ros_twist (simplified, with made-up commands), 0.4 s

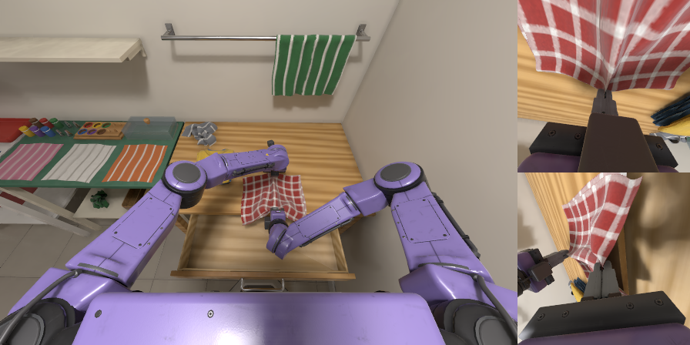R 417 -66 862, 75 0 -67, -67 0 -75, 5. L 618 -66 864, 39 0 -92, 0 100 0, 2. Base. Head 0 54. Camera 123 0 1547, 58 0 -81, 0 -100 0

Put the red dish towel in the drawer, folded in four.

right_twist: {linear: {x: -0.003, y: 0.002, z: 0.135}, angular: {x: 0.00, y: 0.09, z: 0.00}}
right_gripper: {position: 0.004}
left_twist: {linear: {x: -0.004, y: -0.001, z: 0.137}, angular: {x: 0.00, y: 0.11, z: 0.00}}
left_gripper: {position: 0.001}
cmd_vel: {linear: {x: 0.000, y: 0.000}, angular: {z: 0.000}}
head: {pan: 0.00, tilt: 0.00}
